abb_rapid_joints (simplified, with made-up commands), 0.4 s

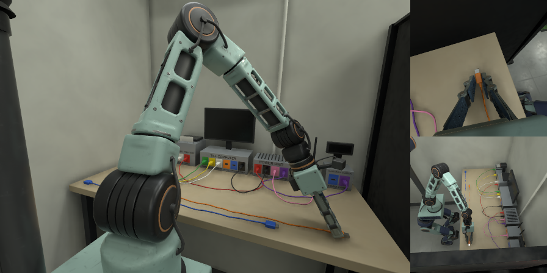R joints -6 26 -45 120 -15 24 70, 370 -357 25, 0 -50 -87, -100 1 0, 19. Torso joints 264. Base. Camera -218 -215 363, 91 37 -19, 38 -92 2
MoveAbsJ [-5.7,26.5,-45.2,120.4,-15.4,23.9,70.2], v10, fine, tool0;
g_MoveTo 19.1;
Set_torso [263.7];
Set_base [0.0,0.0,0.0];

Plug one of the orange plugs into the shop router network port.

g_MoveTo 0.0;
